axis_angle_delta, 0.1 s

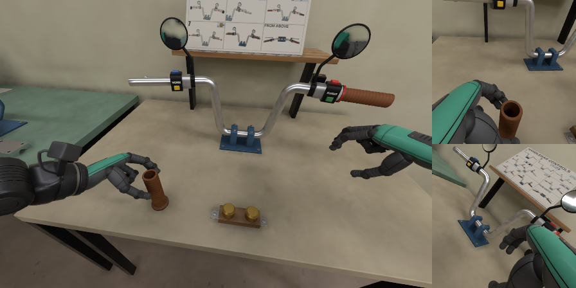R 423 -340 178, 43 17 -89, 83 32 46, 54, tips 15 12 124, 23 81 125, 6 81 125, -10 41 66, -22 40 59. L 455 125 98, -3 -64 -76, -100 5 0, 56, tips 15 -12 125, 24 -83 126, 7 -83 125, -10 -40 66, -21 -39 60. Base. Head -6 26. Camera 197 -9 428, 77 -9 -64, -10 -100 2

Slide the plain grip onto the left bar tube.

right position: 0.0 0.0 0.0; gripper: 5.3; thumb: 0.0 0.0 0.0; index: 0.0 0.0 0.0; middle: 0.0 0.0 0.0; ring: 0.0 0.0 0.0; little: 0.0 0.0 0.0
left position: 0.0 -0.2 -0.5; rotation: 0.56 -0.22 0.80 0.1; gripper: 5.7; thumb: 0.0 0.0 0.0; index: 0.0 0.0 0.0; middle: 0.0 0.0 0.0; ring: 0.0 0.0 0.0; little: 0.0 0.0 0.0
base: 0.0 0.0 0.0
head: 0.1 0.0
